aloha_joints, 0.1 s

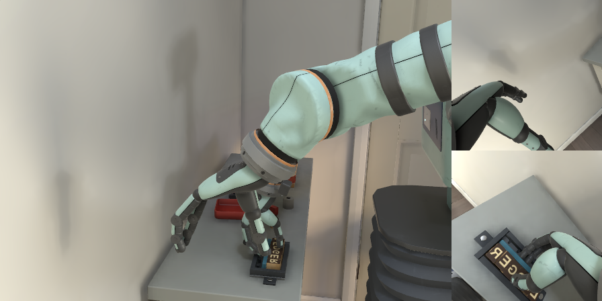R joints 64 15 -66 93 88 -116 121, 384 62 35, -45 -1 -89, 89 1 -45, 28, tips 13 19 104, 20 59 105, 6 60 105. L joints 44 123 -53 122 104 -37 37, 401 450 233, 0 0 -100, -100 0 0, 81, tips 13 10 103, 18 -89 104, 3 -90 105. Torso joints 270. Base. Camera 291 988 513, 19 -94 -28, -98 -20 0
[0.774, 2.151, -0.930, 2.129, 1.807, -0.652, 0.641, 1.00, 0.013, 0.010, 0.103, 0.018, -0.089, 0.104, 0.003, -0.090, 0.105, 1.122, 0.254, -1.157, 1.616, 1.530, -2.026, 2.110, 0.34, 0.013, 0.019, 0.104, 0.020, 0.059, 0.105, 0.006, 0.060, 0.105, 0.270, 0.000, 0.000, 0.000]

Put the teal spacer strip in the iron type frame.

[0.774, 2.151, -0.930, 2.129, 1.807, -0.653, 0.641, 1.00, 0.013, 0.010, 0.103, 0.018, -0.089, 0.104, 0.003, -0.090, 0.105, 1.117, 0.256, -1.161, 1.626, 1.528, -2.026, 2.117, 0.34, 0.013, 0.019, 0.104, 0.020, 0.059, 0.105, 0.006, 0.060, 0.105, 0.270, 0.000, 0.000, 0.000]
